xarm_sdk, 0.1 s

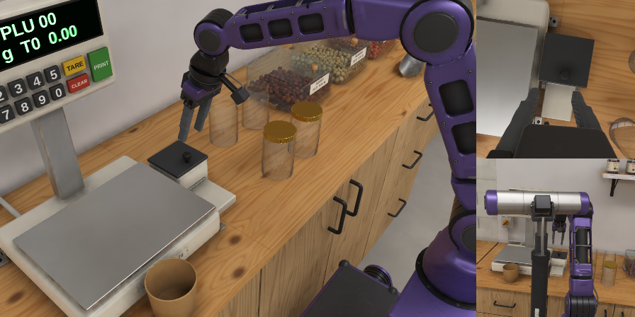R 585 154 1077, 29 5 -95, 7 -100 -3, 42. Camera 14 691 1605, 50 -61 -61, -77 -64 0
arm.set_servo_cartesian([584.5, 153.7, 1076.6, -177.9, -17.2, 3.4])
arm.set_gripper_position(446)

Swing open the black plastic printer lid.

arm.set_servo_cartesian([599.9, 150.3, 1051.4, -180.2, -20.1, 5.1])
